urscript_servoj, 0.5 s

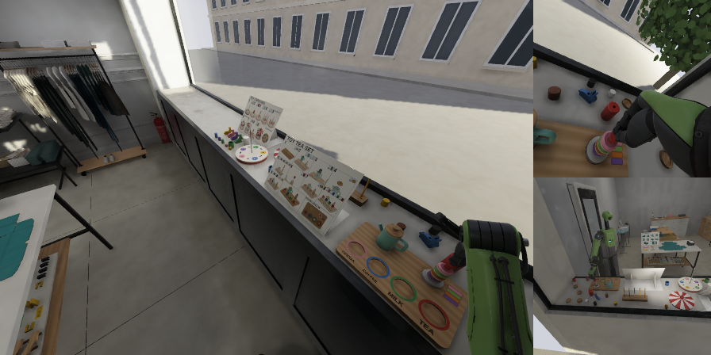R joints 28 30 97 -101 47, 555 -416 145, 0 0 -100, 57 -82 0, 0, tips 14 41 124, 23 47 124, 6 50 124, -10 42 59. Torso joints 822. Base. Camera 130 28 672, 73 26 -63, 34 -94 0
servoj([0.4831, 0.5246, 1.6958, -1.7626, 0.8213])
rq_move(255)
set_thumb([0.014, 0.041, 0.124])
set_index([0.023, 0.047, 0.124])
set_middle([0.006, 0.050, 0.124])
set_ring([-0.010, 0.042, 0.059])
set_torso([0.822])
set_base([0.000, 0.000, 0.0000])

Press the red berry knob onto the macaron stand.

servoj([0.4886, 0.5272, 1.7049, -1.7770, 0.8179])
set_thumb([0.016, 0.053, 0.120])
set_index([0.022, 0.044, 0.123])
set_middle([0.006, 0.047, 0.122])
set_base([0.000, 0.000, -0.0001])
